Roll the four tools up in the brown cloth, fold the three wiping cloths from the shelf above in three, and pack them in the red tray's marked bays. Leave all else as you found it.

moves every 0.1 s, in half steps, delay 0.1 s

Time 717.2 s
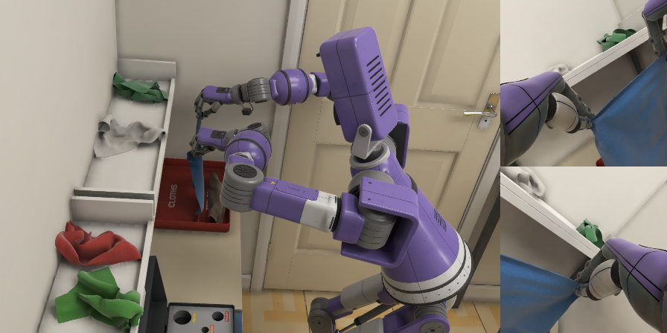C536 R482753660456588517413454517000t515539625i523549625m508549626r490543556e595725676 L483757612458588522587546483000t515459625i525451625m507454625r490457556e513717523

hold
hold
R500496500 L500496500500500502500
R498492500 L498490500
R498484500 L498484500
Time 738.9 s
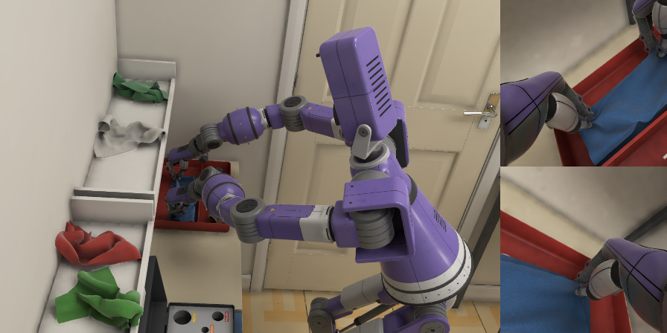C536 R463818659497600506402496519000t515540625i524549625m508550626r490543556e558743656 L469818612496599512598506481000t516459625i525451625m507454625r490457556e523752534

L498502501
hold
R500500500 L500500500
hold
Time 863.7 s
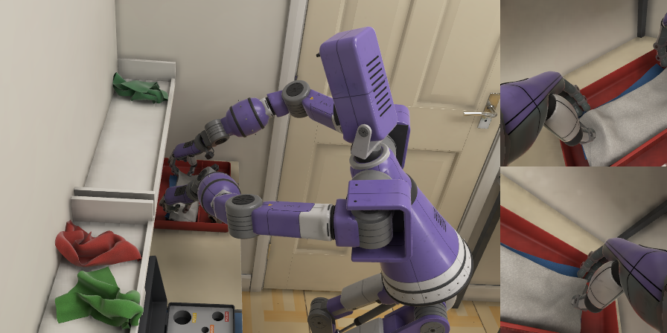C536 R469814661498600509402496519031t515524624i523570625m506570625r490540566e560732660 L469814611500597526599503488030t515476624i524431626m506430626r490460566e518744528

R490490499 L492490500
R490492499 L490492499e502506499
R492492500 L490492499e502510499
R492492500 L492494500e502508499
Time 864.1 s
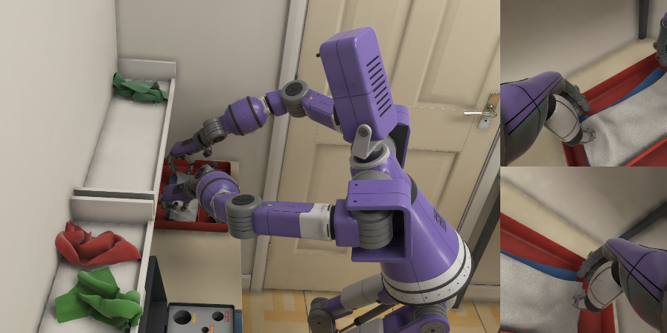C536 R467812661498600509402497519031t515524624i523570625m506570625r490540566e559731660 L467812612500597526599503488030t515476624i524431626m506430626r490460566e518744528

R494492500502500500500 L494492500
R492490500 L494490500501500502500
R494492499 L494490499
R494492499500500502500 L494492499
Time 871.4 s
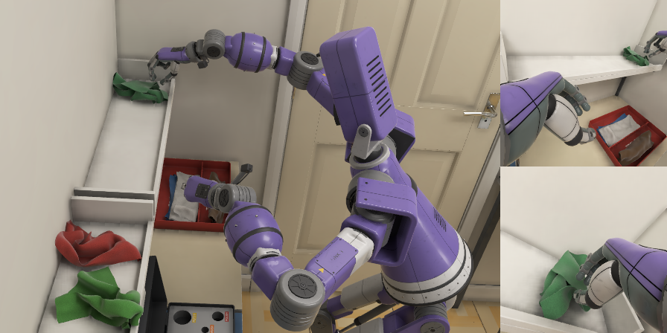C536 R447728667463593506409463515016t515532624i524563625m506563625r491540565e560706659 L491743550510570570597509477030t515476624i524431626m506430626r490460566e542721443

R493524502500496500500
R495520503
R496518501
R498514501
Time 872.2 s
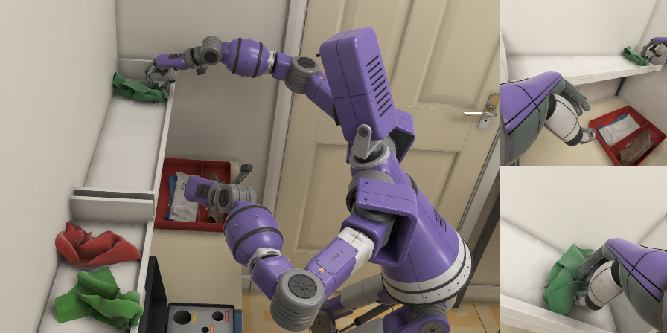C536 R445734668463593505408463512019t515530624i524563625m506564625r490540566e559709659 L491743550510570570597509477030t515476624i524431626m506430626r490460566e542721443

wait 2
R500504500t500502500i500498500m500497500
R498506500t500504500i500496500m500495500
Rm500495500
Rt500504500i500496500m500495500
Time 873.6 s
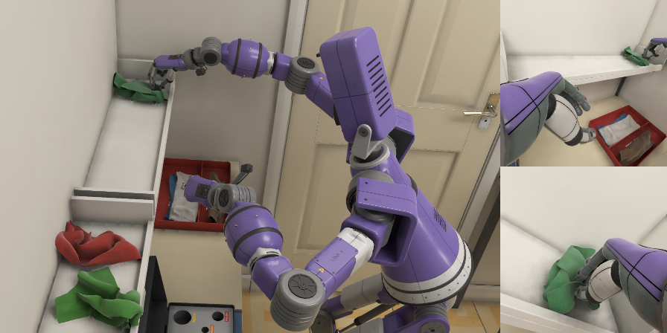C536 R445735668463593505408463512000t515537625i524552626m507551626r490540566e559710659 L491743550510570570597509477030t515476624i524431626m506430626r490460566e542721443

Rt500507498i499496499m499495498
Rt501516494i498492497m498490495r500500497
Rt502523491i497489496m498487493
Rt502525490m498486492
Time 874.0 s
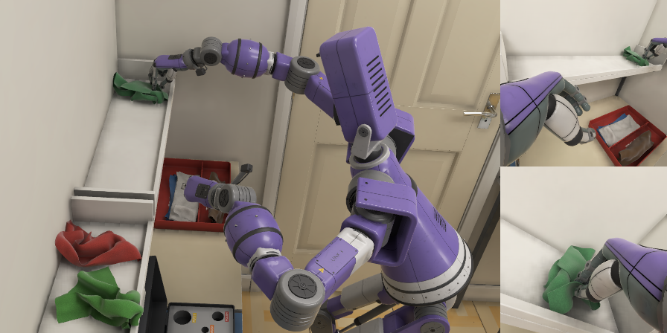C536 R445735668463593505408463512000t515537625i524549625m507550627r490540565e559710659 L491743550510570570597509477030t515476624i524431626m506430626r490460566e542721443

Rr500500497
hold
Rr500500497
Rr500500497
R502496500
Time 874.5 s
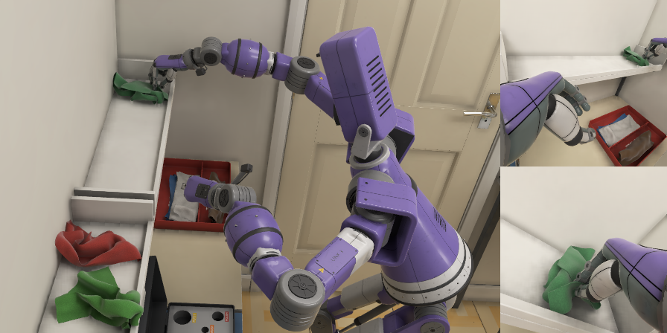C536 R445735668463593505408463512000t515538625i525547625m506550627r491540561e559710659 L491743550510570570597509477030t515476624i524431626m506430626r490460566e542721443

R502494500r500501497e506490500
R504490499
R505488497
R504488499r499501499
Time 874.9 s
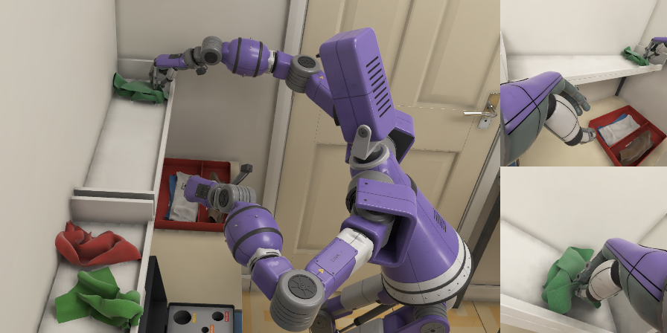C536 R445734668463593505408463512000t515538625i525547625m506550627r490541558e559708659 L491743550511570570597509477030t515476624i524431626m506430626r490460566e542722443

R502490499r499501499
R502488499
R505488497r500501499
R504488499r500501499
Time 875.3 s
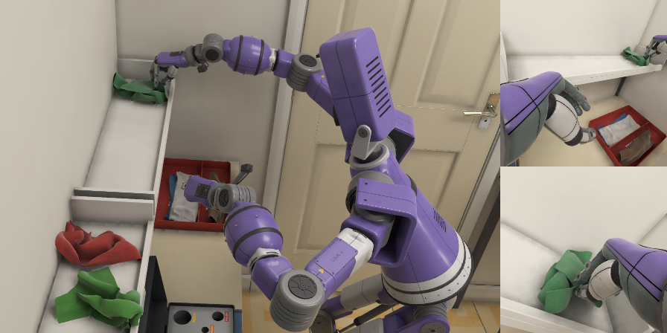C536 R446731667463593505408463512000t515538625i525547625m506550627r490542557e560707659 L491743550510570570597509477030t515476624i524431626m506430626r490460566e542722443

R504490499
R503488497
R503490497
R503488497
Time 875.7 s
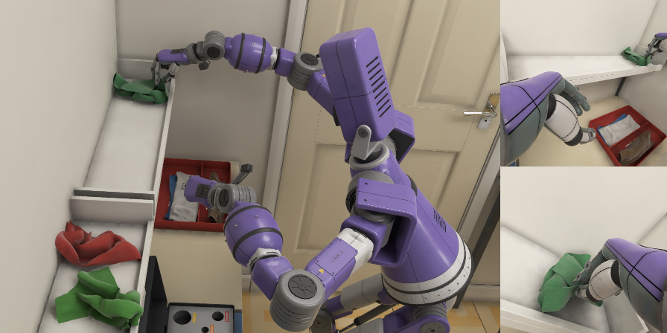C536 R447729667463593505408463512000t515538625i525547625m506550627r490543556e560706659 L491743550510570570597509477030t515476624i524431626m506430626r490460566e542722443

R504488499
R504488499500502502500
R504490499
R504490499500500500500
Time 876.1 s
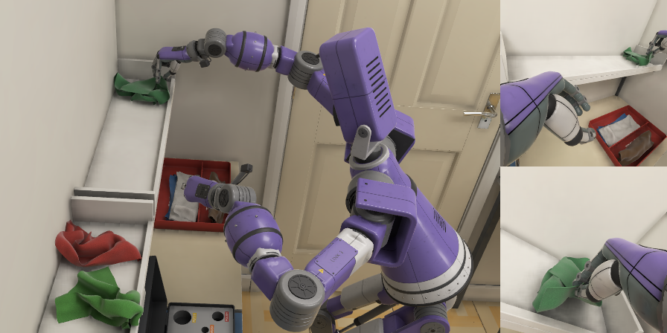C536 R448727667463593505408462513000t515538625i525547625m506550627r490543556e561705660 L491743550510570570597509477030t515476624i524431626m506430626r490460566e542722443

R504490499
R502492499
hold
R500498500
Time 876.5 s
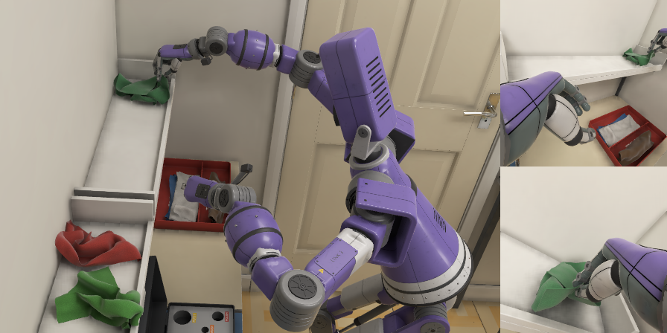C536 R448725666463593505408462513000t515538625i525547625m506550627r490543556e562705660 L491743550510570570597509477030t515476624i524431626m506430626r490460566e542722443

hold
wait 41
R502490499
R505476495
R510460492500502502500
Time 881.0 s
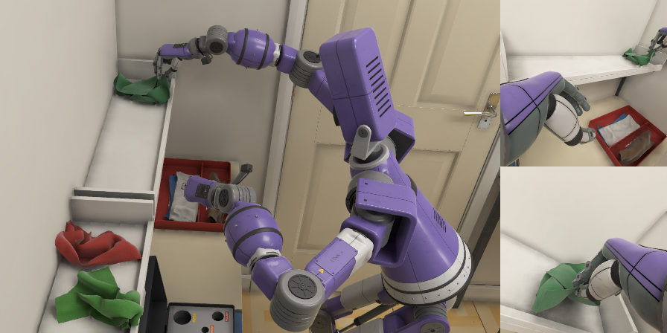C536 R449723666463593505408462513000t515538625i525547625m506550627r490543556e562704660 L491743550510570570597509477030t515476624i524431626m506430626r490460566e542722443

R513452491501502502500
R513442491501502502500
R513436489500502502500e508468494
R513434489500504502500
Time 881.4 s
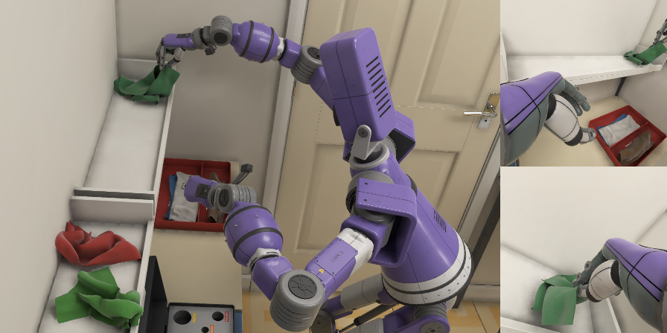C536 R451713664461592506409461514000t515538625i525547625m506550627r490543556e563701660 L491743550510570570597509477030t515476624i524431626m506430626r490460566e542722443

R516434487501504502500
R516436487501502502500
R516436487501502502500
R518434488500502502500
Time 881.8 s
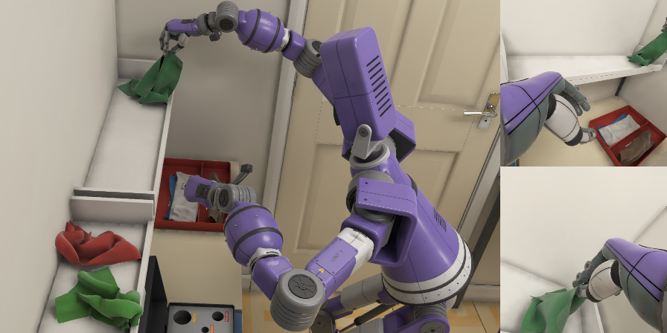C536 R454699662460591507410459516000t515538625i525547625m506550627r490543556e564694658 L491743550510570570597509477030t515476624i524431626m506430626r490460566e542722443

R522436487500502502500
R527440484501502502500
R530440479501502502500
R535444478
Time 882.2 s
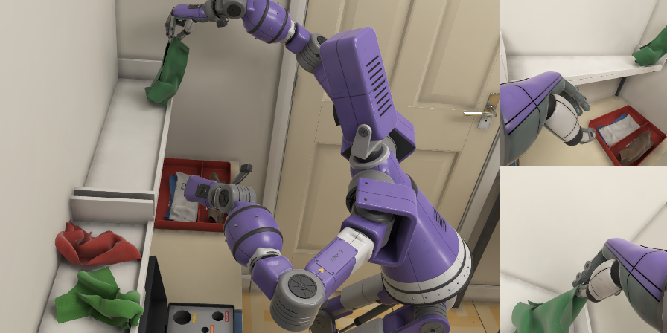C536 R459687659458590508411457517000t515538625i525547625m506550627r490543556e566689657 L491743550510570570597509477030t515476624i524431626m506430626r490460566e542722443

R536448478500500502500e510492502
R538448479e507500504
R540448479500500502500e503500503
R541448477e502496499
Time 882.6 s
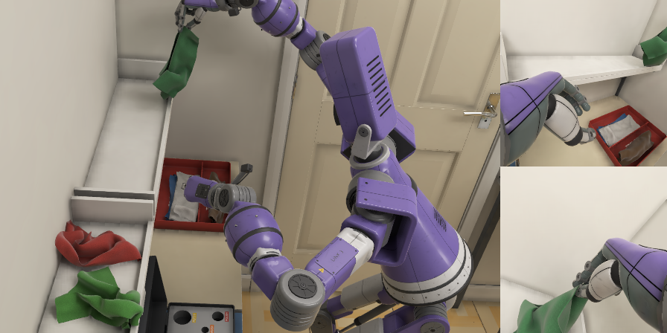C536 R466675654457590508412456517000t515538625i525547625m506550627r490543556e568687657 L491743551510570570597509477030t515476624i524431626m506430626r490460566e542721443

R539452477501500502500e502496499
R539450475e500492494
R541448475e500488492
R541450475500500500500e497486489
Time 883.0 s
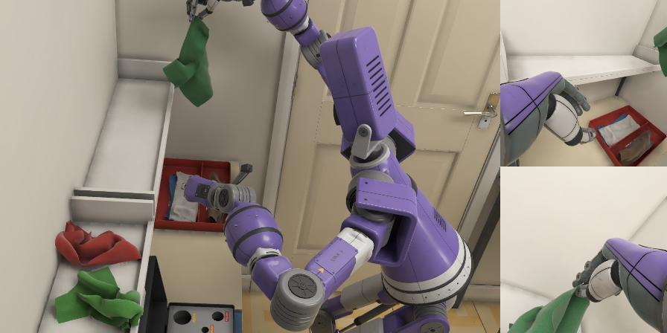C536 R475665650455589509413455517000t515538625i525547625m506550627r490543556e569686657 L491743550510570570597509477030t515476624i524431626m506430626r490460566e542721443

R539450475e499486487
R540460471500500500500e497490489
R542468463500498500500e498492493
R536492458499496498500e502500500
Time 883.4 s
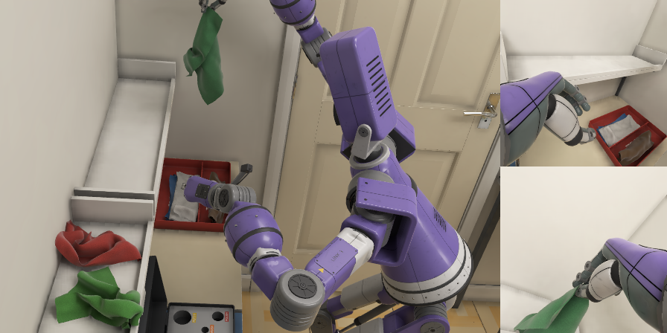C536 R483656644455589508413454517000t515538625i525547625m506550627r490543556e568683654 L491743550510570570597509477030t515476624i524431626m506430626r490460566e542721443

R528516454497496495500
R520536454498496493500
R516542454498496493500
R515546456496496493500
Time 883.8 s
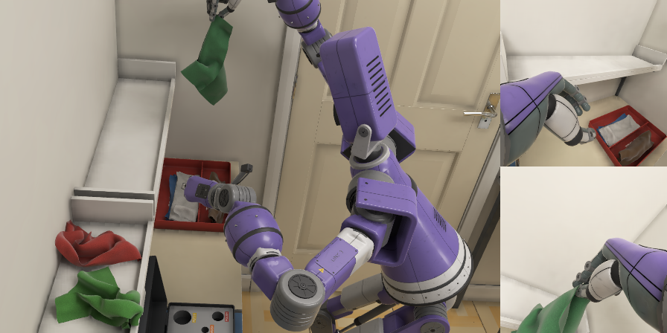C536 R489660634457590506411457515000t515538625i525547625m506550627r490543556e569685656 L491743550510570570597509477030t515476624i524431626m506430626r490460566e542722443

R515544456496496493500
R513544456496494493500
R513544456496494493500
R513546456496496493500
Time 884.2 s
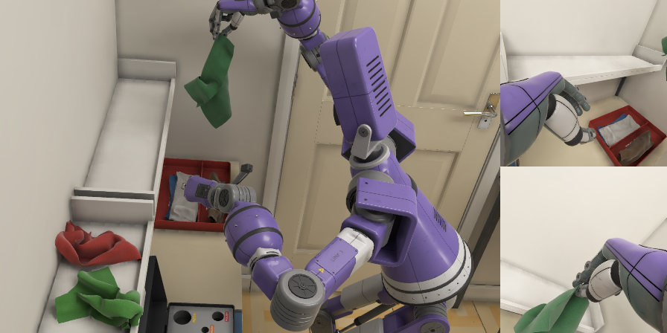C536 R492669625461592502409461513000t515538625i525547625m506550627r490543556e568688658 L491743550510570570597509477030t515476624i524431626m506430626r490460566e542722443

R513546458496496493500e500512506
R508550461496496493500e502514509
R503554464496496493500
R498556467495496495500
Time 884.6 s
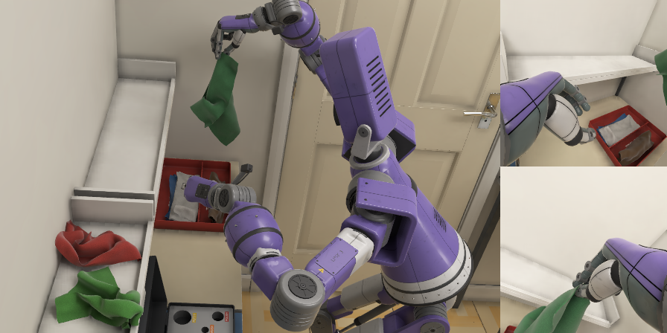C536 R494679616465594499407466512000t515538625i525547625m506550627r490543556e568691659 L491743550510570570597509477030t515476624i524431626m506430626r490460566e542722443

R494560467495496495500
R493556471495496495500
R492558473495496495500
R490558475495496495500
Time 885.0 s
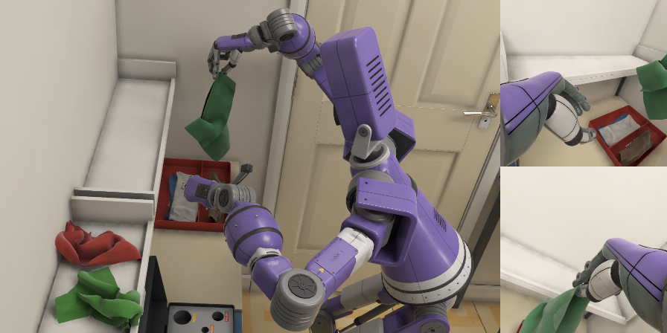C536 R493691610469595495405469510000t515538625i525547625m506550627r490543556e566696660 L491743550510570570597509477030t515476624i524431626m506430626r490460566e542721443

R490560475495496495500
R490560473495496495500
R490560473495496495500e493522502
R490558473495496495500e492520500
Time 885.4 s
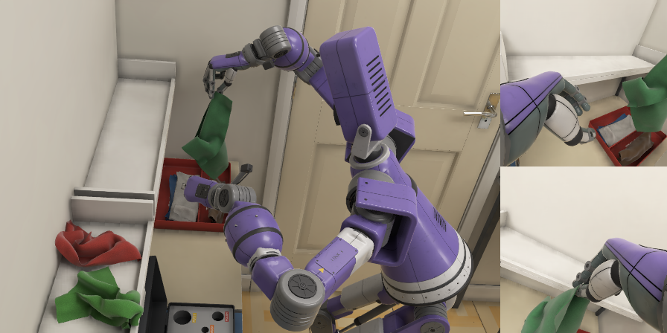C536 R491703604472596491404473509000t515538625i525547625m506550627r490543556e564702661 L491743550510570570597509477030t515476624i524431626m506430626r490460566e542721443

R490560473495498495500e492520500
R490560473493498496500
R490558473495496497500
R491552477495496497500
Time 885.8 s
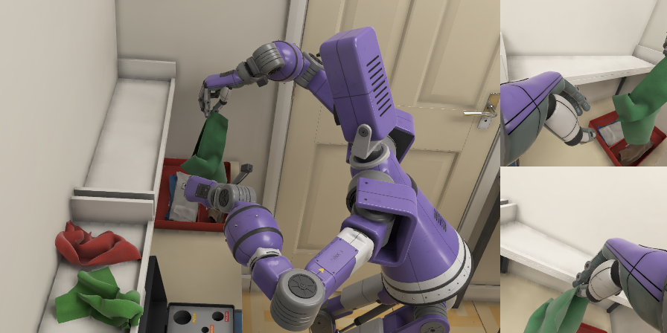C536 R489715599476596487403477508000t515538625i525547625m506550627r490543556e562706661 L491743550510570570597509477030t515476624i524431626m506430626r490460566e542721443

R492542482497498497500
R495532486497498497500
R497522489
R497512495
